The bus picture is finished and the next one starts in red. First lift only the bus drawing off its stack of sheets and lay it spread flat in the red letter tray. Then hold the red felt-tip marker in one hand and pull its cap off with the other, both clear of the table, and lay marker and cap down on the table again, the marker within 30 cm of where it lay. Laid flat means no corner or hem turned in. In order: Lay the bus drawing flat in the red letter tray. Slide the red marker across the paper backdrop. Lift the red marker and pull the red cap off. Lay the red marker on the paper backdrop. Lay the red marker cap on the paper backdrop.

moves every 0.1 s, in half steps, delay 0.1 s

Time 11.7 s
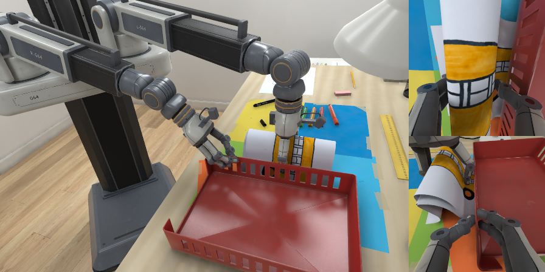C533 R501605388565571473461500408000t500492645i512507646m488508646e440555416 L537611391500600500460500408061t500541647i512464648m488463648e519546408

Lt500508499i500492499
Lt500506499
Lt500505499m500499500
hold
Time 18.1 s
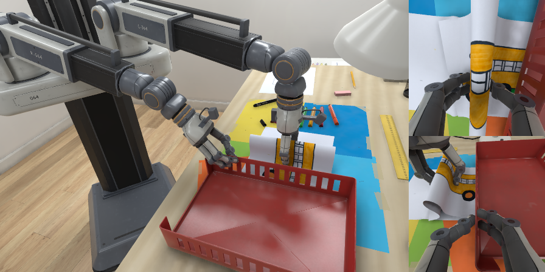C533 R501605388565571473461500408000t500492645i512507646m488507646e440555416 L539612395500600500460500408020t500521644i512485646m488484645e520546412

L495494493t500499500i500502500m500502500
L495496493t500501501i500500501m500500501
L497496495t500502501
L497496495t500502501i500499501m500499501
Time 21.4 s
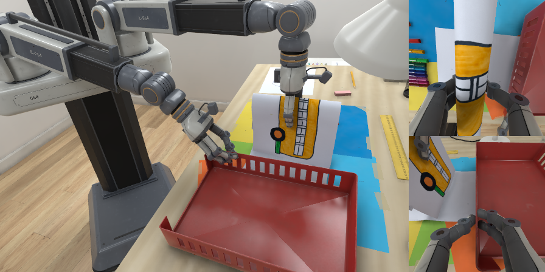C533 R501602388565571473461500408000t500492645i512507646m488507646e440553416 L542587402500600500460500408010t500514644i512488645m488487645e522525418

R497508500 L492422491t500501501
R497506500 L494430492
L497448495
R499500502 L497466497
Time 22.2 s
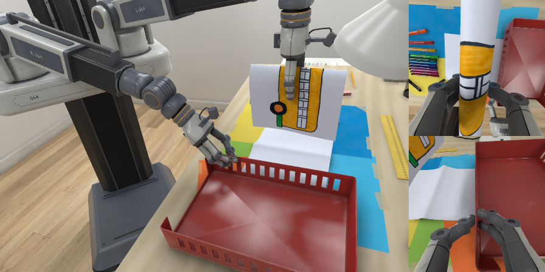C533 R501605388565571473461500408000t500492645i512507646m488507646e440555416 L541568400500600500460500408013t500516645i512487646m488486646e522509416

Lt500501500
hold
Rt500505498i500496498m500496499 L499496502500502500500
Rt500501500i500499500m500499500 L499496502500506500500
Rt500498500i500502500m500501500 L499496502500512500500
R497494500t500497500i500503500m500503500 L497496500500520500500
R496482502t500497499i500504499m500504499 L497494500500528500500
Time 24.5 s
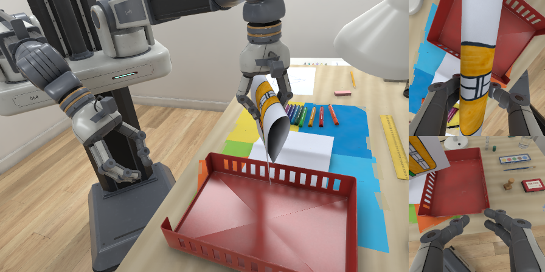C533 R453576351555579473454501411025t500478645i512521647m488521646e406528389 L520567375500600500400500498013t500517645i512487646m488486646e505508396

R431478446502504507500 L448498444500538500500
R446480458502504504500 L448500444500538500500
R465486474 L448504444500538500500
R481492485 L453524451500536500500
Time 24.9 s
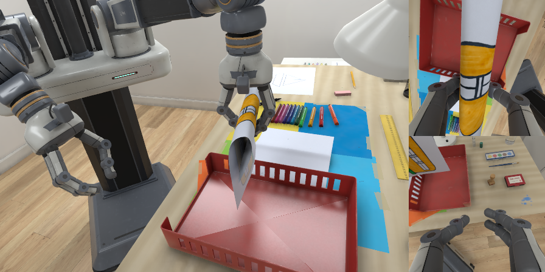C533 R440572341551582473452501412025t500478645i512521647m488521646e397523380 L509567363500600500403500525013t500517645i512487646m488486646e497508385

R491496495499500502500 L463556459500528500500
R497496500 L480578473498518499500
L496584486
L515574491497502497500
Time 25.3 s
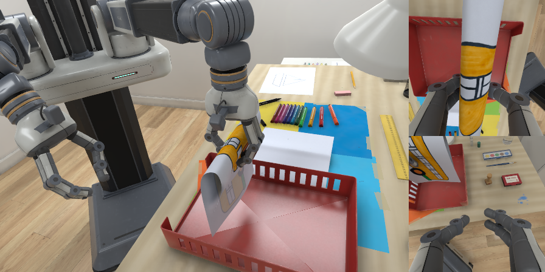C533 R438571339550582473452500412025t500478645i512521647m488521646e395522378 L503580355501600500409501542013t500517645i512487646m488486646e490517377

L530560489495500493500
L540548483493500489500
L544540482493500489500
L544536482492500488500
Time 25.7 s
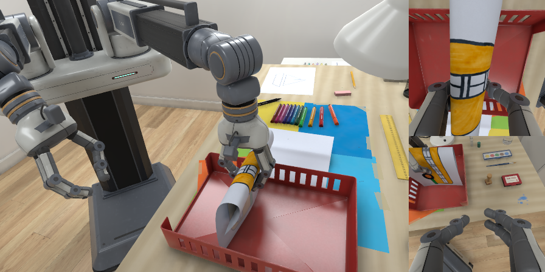C533 R439571339550582472452500412025t500478645i512521647m488521646e396522378 L510592352505600497410506542013t500517645i512487646m488486646e493529376

L544536482491500485500
L537532484488500480500
L526522488486500473500
L515514494485500467500
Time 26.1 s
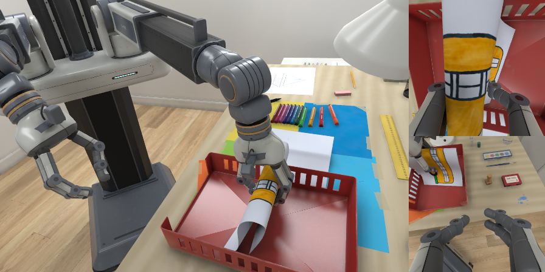C533 R439571339550582472452500412025t500478645i512521647m488521646e396522378 L518600348517598491411519541013t500517645i512487646m488486646e496536375

L508508496485498464500
L504508498484498466500
L504506498487500469500
L503502500491500477500
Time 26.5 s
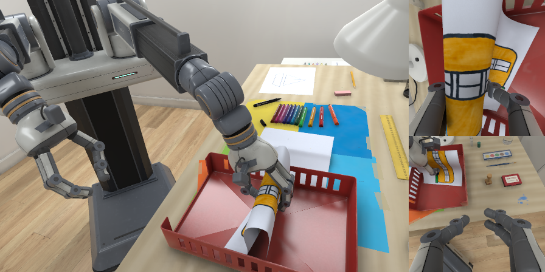C533 R439571339550582472452500412025t500478645i512521647m488521646e396522378 L521602347539590481418543538013t500517645i512487646m488486646e486542380

L502500501493500484500
L500498500
L499498502498500496500
hold
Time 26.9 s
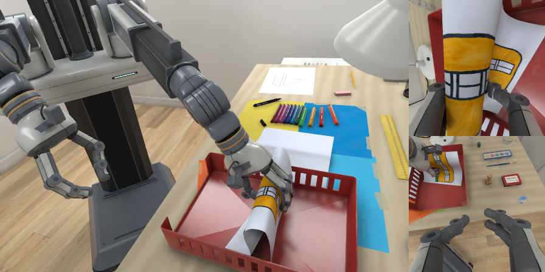C533 R439571339550582472452500412025t500478645i512521647m488521646e396522378 L522603346548585478423553536013t500517645i512487646m488486646e481546382

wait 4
L500496503
hold
hold
hold
L500498500499498502500
L500498500496494502500
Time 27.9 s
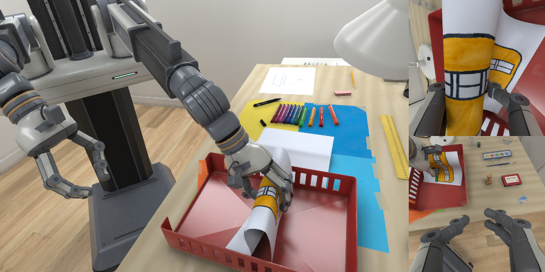C533 R439571339550582472452500412025t500478645i512521647m488521646e396522378 L522603347548585478423553536013t500517645i512487646m488486646e481546383

L502498501493490502500
L502498501492486504500
L503500500495488503500
L502498501496492502500
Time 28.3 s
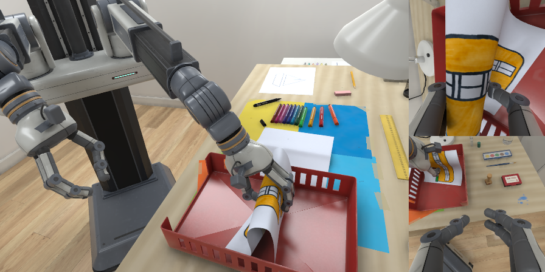C533 R439571339550582472452500412025t500478645i512521647m488521646e396522378 L522603347548585478419553527013t500517645i512487646m488486646e481547383

L499498502497496500500
L499496502
hold
hold
hold
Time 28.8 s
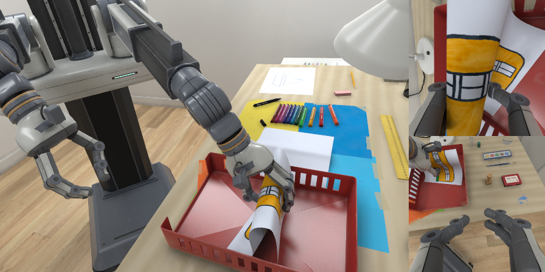C533 R439571339550582472452500412025t500478645i512521647m488521646e396522378 L522603346548585478419553525013t500517645i512487646m488486646e482547382

hold
L499498502500500503500t500506501i500493501m500493501
L502498501501500506500t500518501i500480501m500481501
L503496500502500507500t500525500i500472500m500475500
L503496500502500510500t500521500m500478500
L503496500504500514500t500512499i500486499m500486499
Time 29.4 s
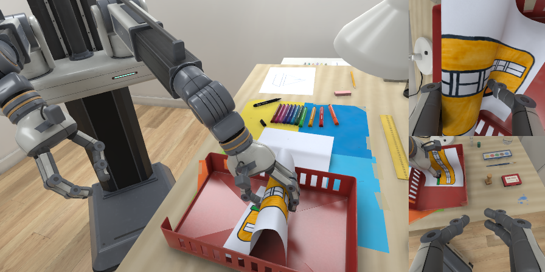C533 R439571339550582472452500412025t500478645i512521647m488521646e396522378 L523604346545586478417550525044t500532646i512471647m488471647e483546382

L504496501506500515500
L506494499504502517500
L506496499506502518500t500501500
L506496499506500518500
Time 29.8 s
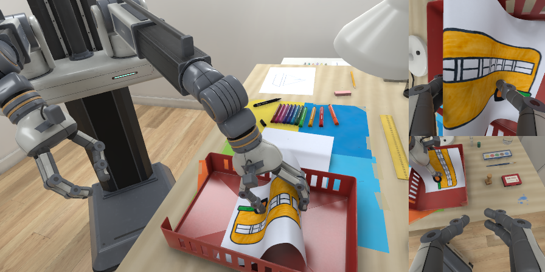C533 R439571339550582472452500412025t500478645i512521647m488521646e396522378 L523603346536591481412540527069t500544645i512457646m488457646e489544379

L504496498504500517500
L503494500503500515500
L503494500503500513500
L502496501504500508500
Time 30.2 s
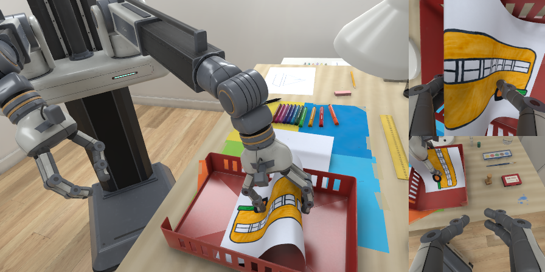C533 R439571339550582472452500412025t500478645i512521647m488521646e396522378 L524603346525596484408529528070t500544646i512457646m488457646e496541377

L502498501503500505500
L500498503502500504500
hold
L499496502
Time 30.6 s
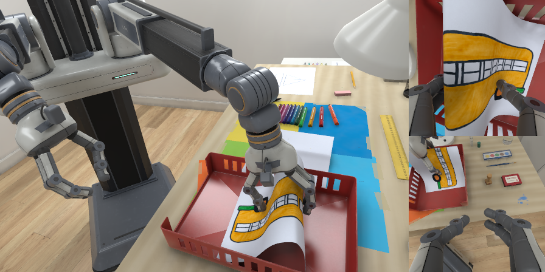C533 R439571339550582472452500412025t500478645i512521647m488521646e396522378 L525603346520597486407523529070t500544646i512457646m488457646e499541375

hold
hold
L499498504500504500500t500504500i500496500m500496500
L499498507501508498500t500512500i500487500m500487500
L498500512503510500500t500517500i500481500m500481500
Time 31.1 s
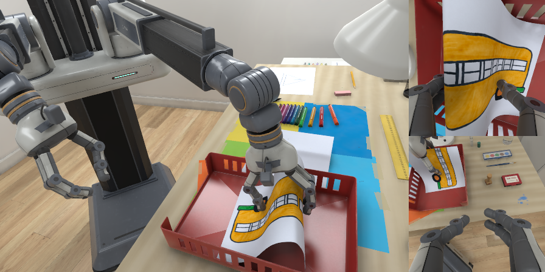C533 R439571339550582472452500412025t500478645i512521647m488521646e396522378 L525603346520597486408523530074t500546646i512455647m488455646e499541375

L498500512504512501500t500515500i500485500m500485500
L498500512504510501500t500510500
L496500507
L496500505500502500500
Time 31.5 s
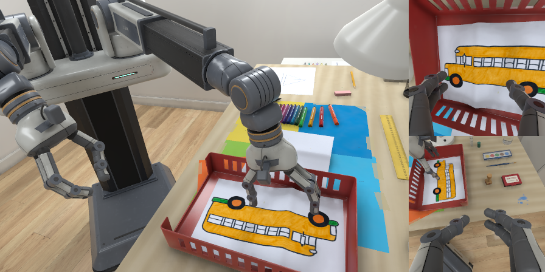C533 R439571339550582472452500412025t500478645i512521647m488521646e396522378 L524604348518597487410522537107t500563646i512439647m488439647e499541377

L497500503t500500499
L499500502t500499500
L499500502
L497500503
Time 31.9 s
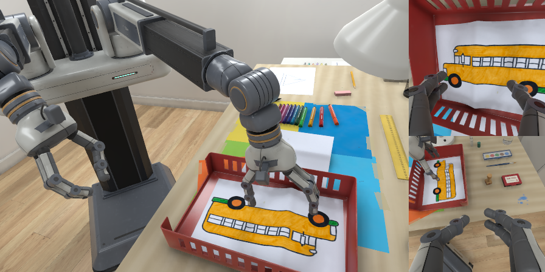C533 R439571339550582472452500412025t500478645i512521647m488521646e396522378 L524605348518597487410522538108t500563646i512438647m488438647e499542377

L497500503
L497500503499500502500
hold
hold
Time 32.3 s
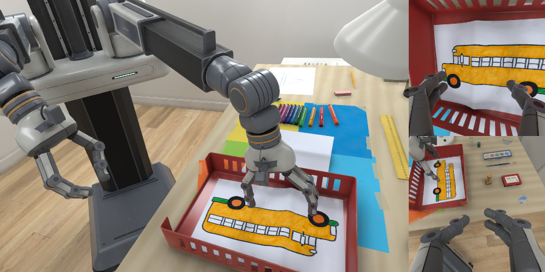C533 R439571339550582472452500412025t500478645i512521647m488521646e396522378 L524606348518598487410521538108t500563646i512438647m488438647e499542377

hold
L497488503t500492500i500508500m500508500
L496476502t500488500i500512500m500512500
L495456503i500512500m500512500
L493440505t500493500i500512500m500512500
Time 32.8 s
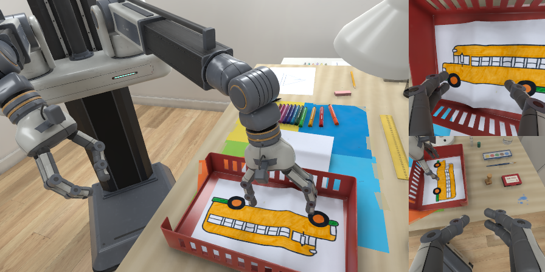C533 R439571339550582472452500412025t500478645i512521647m488521646e396522378 L523604349517598487410521538095t500557646i512445647m488445647e499541378

L493420512t500496500i500512500m500512500
L496410520t500496500i500512500m500512500
L511420543502500501500t500494500i500512500m500512500
L528444567t500492500i500512500m500512500
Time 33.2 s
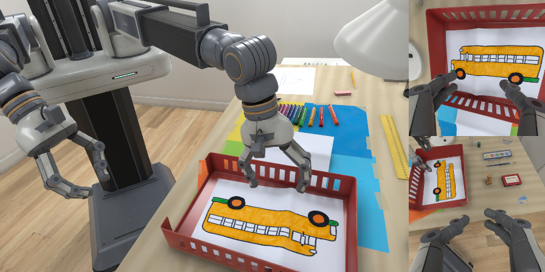C533 R439571339550582472452500412025t500478645i512521647m488521646e396522378 L523589350518597486410522538074t500550646i512459647m488459647e498528380

L542472584503500500500t500491500i500512500m500512500
L547492588503498500500t500491500i500512500m500512500
L551504589t500489500i500512500m500512500
L551506589503498500500t500488500i500505500m500505500
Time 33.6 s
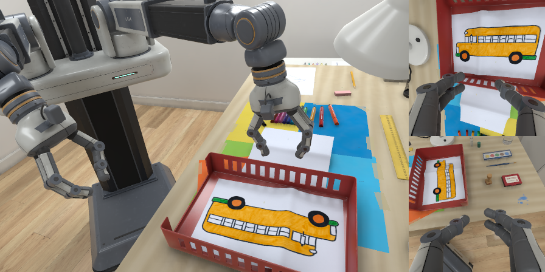C533 R439571339550582472452500412025t500478645i512521647m488521646e396522378 L530582365517598488410521538050t500540646i512472647m488472647e504522393

L551504589t500487500i500505500m500505500
L551504589503498500500t500487500
L553504590t500494498i500507498m500507498
L551504589504498501500t500496500i500501500m500501500
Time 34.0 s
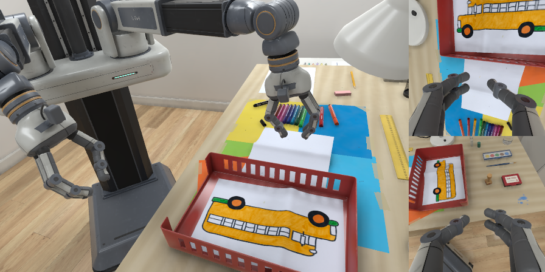C533 R439571339550582472452500412025t500478645i512521647m488521646e396522378 L541584383517598489409520537028t500525646i512480647m488480647e512524408

L550504590t500498500
L550504590
L550504590
L550504588503498500500
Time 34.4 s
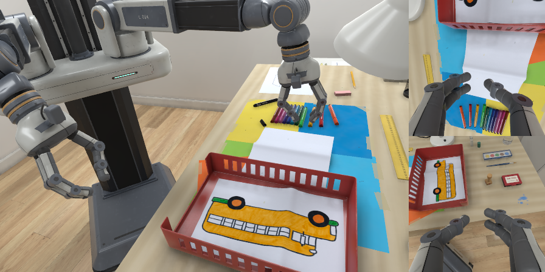C533 R439571339550582472452500412025t500478645i512521647m488521646e396522378 L551586402516598491409519537023t500521646i512481647m488481647e521525423

L550504588
L551504589504498501500
L551504589
L551504589
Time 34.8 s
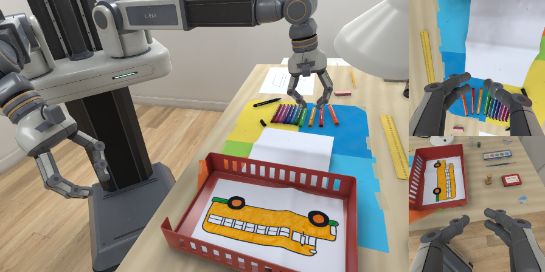C533 R439571340550582472452500412025t500478645i512521647m488521646e396522378 L562587420516598493408518536022t500521646i512481647m488481647e530526437

L548504589503498500500
L551504589
L551504589
L550508588503500500500
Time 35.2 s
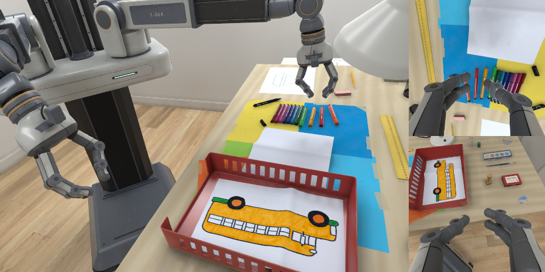C533 R439571340550582472452500412025t500478645i512521647m488521646e396522378 L572588438516599494408517535022t500521646i512481647m488481647e539527451

L543526580
L536546566503498500500
L524558543
L511560522
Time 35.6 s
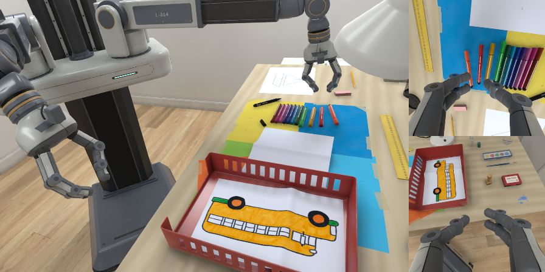C533 R439571340550582472452500412025t500478645i512521647m488521646e396522378 L582594454515599495408516535022t500521646i512481647m488481647e548532463

L502546507
L499528502
hold
hold
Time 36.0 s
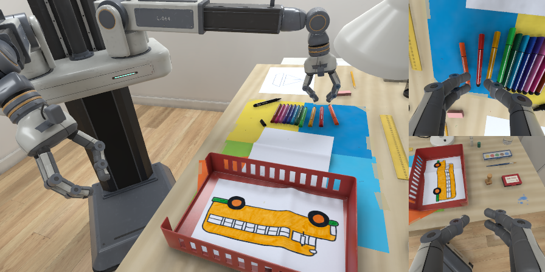C533 R439571340550582472452500412025t500478645i512521647m488521646e396522378 L583604457515599496408516535022t500521646i512481647m488481647e549540465

L500496500
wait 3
L497496500
hold
hold
L498496499
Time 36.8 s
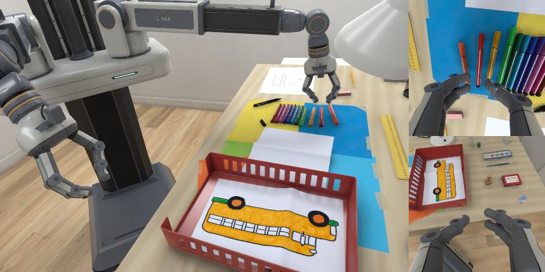C533 R439571340550582472452500412025t500478645i512521647m488521646e396522378 L583605456515599496408516535022t500521646i512481647m488481647e549541465

hold
hold
L499504502
L499512502
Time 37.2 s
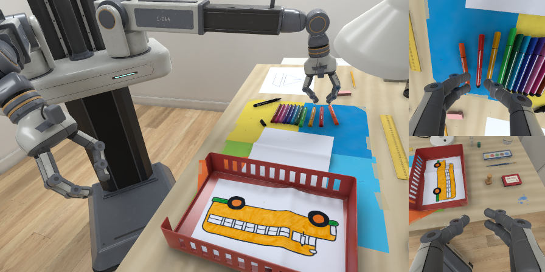C533 R439571340550582472452500412025t500478645i512521647m488521646e396522378 L583605456515599496408516535022t500521646i512481647m488481647e549541465

L500524500
L500532497
L498532499
L500526500
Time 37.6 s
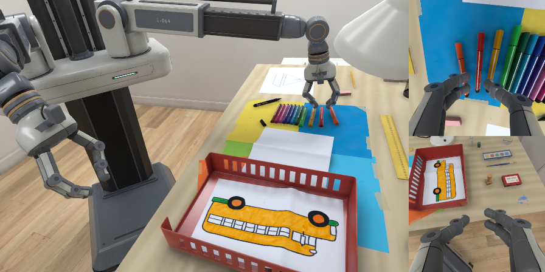C533 R439571340550582472452500412025t500478645i512521647m488521646e396522378 L583611456515599496408516535022t500521646i512481647m488481647e550545465

L499520502
L499516502
hold
hold
